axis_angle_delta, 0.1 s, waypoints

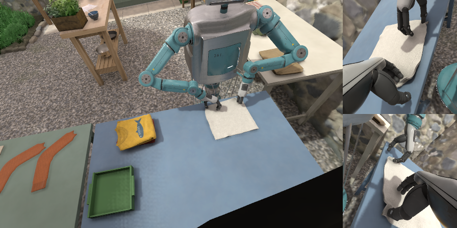R 286 -115 22, 6 10 -99, 46 88 11, 52, tips 15 14 125, 21 80 125, 4 80 125. L 270 90 28, -22 16 -96, -80 54 27, 40, tips 15 -19 124, 21 -74 125, 4 -74 125. Base. Camera 948 -444 938, -60 4 -80, 23 97 -12

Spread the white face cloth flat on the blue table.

right position: -0.5 -0.9 0.0; rotation: -0.94 0.33 -0.05 0.3; gripper: 5.3; thumb: 0.0 0.0 0.0; index: 0.0 0.1 0.0; middle: 0.0 0.0 0.0
left position: -1.6 1.4 0.1; rotation: 0.18 0.27 -0.94 7.4; gripper: 4.0; thumb: 0.0 0.1 0.0; index: 0.0 0.0 0.0; middle: 0.0 0.0 0.0
base: 0.0 0.0 0.0
